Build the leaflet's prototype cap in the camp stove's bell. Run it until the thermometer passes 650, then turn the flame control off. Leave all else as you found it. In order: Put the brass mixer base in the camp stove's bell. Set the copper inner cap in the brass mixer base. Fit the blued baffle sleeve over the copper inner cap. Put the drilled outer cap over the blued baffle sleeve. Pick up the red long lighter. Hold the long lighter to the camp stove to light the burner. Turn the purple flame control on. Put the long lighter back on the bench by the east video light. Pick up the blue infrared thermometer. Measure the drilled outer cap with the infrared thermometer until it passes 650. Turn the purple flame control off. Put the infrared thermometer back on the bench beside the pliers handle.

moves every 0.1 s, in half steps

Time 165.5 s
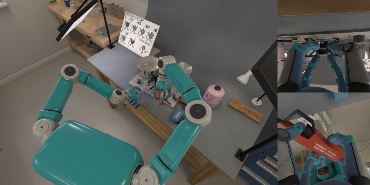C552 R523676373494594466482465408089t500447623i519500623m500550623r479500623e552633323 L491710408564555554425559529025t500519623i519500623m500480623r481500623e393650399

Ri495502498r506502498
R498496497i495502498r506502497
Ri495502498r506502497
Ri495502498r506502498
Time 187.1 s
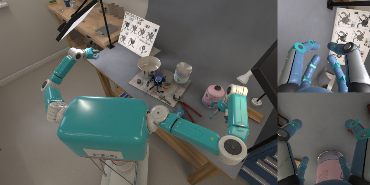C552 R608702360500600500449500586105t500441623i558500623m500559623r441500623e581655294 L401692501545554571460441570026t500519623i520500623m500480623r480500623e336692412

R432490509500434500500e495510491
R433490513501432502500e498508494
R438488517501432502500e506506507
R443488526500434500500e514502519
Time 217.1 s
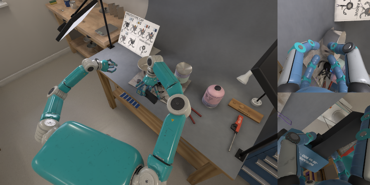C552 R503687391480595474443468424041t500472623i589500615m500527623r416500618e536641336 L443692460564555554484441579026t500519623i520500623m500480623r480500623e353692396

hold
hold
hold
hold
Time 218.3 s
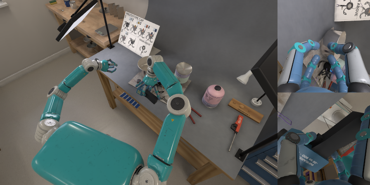C552 R503687391480595474443468424041t500472623i589500615m500527623r416500618e536641336 L443692460564555554484441579026t500519623i520500623m500480623r480500623e353692396

hold
hold
hold
hold
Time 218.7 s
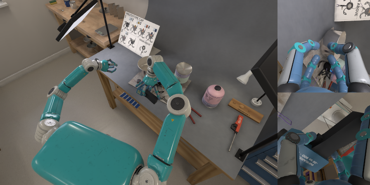C552 R503687391480595474443468424041t500472623i589500615m500527623r416500618e536641336 L443692460564555554484441579026t500519623i520500623m500480623r480500623e353692396

hold
hold
hold
hold
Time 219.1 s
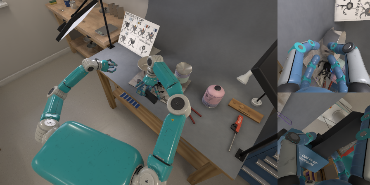C552 R503687391480595474443468424041t500472623i589500615m500527623r416500618e536641336 L443692460564555554484441579026t500519623i520500623m500480623r480500623e353692396

hold
hold
hold
hold
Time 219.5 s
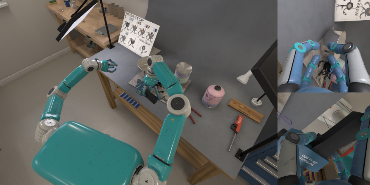C552 R503687391480595474443468424041t500472623i589500615m500527623r416500618e536641336 L443692460564555554484441579026t500519623i520500623m500480623r480500623e353692396

hold
hold
hold
hold
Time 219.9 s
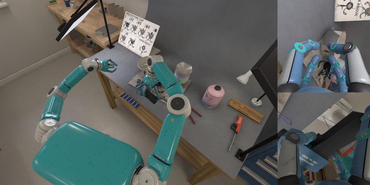C552 R503687391480595474443468424041t500472623i589500615m500527623r416500618e536641336 L443692460564555554484441579026t500519623i520500623m500480623r480500623e353692396

hold
hold
hold
hold
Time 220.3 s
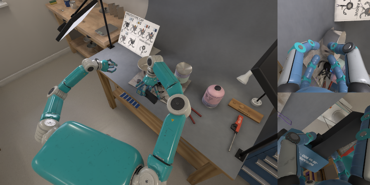C552 R503687391480595474443468424041t500472623i589500615m500527623r416500618e536641336 L443692460564555554484441579026t500519623i520500623m500480623r480500623e353692396

hold
hold
hold
hold
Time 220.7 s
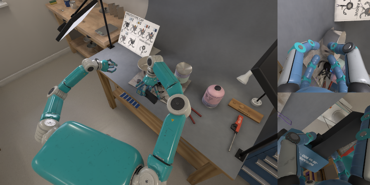C552 R503687391480595474443468424041t500472623i589500615m500527623r416500618e536641336 L443692460564555554484441579026t500519623i520500623m500480623r480500623e353692396

hold
hold
hold
hold
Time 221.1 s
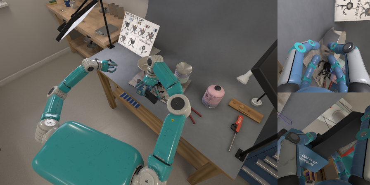C552 R503687391480595474443468424041t500472623i589500615m500527623r416500618e536641336 L443692460564555554484441579026t500519623i520500623m500480623r480500623e353692396

hold
hold
hold
hold
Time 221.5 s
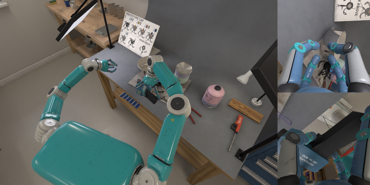C552 R503687391480595474443468424041t500472623i589500615m500527623r416500618e536641336 L443692460564555554484441579026t500519623i520500623m500480623r480500623e353692396

hold
hold
hold
hold
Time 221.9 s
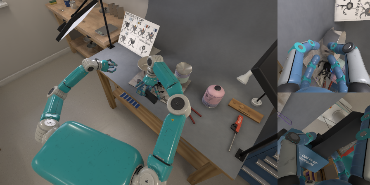C552 R503687391480595474443468424041t500472623i589500615m500527623r416500618e536641336 L443692460564555554484441579026t500519623i520500623m500480623r480500623e353692396

hold
hold
hold
hold
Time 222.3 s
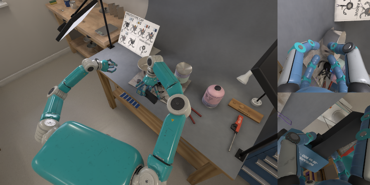C552 R503687391480595474443468424041t500472623i589500615m500527623r416500618e536641336 L443692460564555554484441579026t500519623i520500623m500480623r480500623e353692396

hold
hold
hold
hold
